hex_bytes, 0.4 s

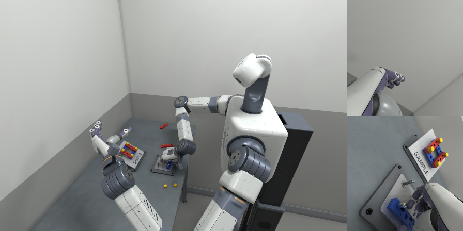R -20 770 815, 7 93 35, -98 0 20, 19, tips 17 23 106, 17 71 108, 7 43 72, -10 42 62, -21 40 56. L -217 358 568, 19 -13 97, 98 14 -17, 96, tips 15 12 123, 21 -106 124, 4 -106 125, -13 -107 122, -28 -104 102. Camera 784, 0 48 88, 100 0 0

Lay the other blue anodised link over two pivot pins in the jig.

6FE7D677676D81D69BCD28008008008008008008007FE8108017FF81C7FC7FE80F800800800800800800000800800800800800800800800800800800800800800800
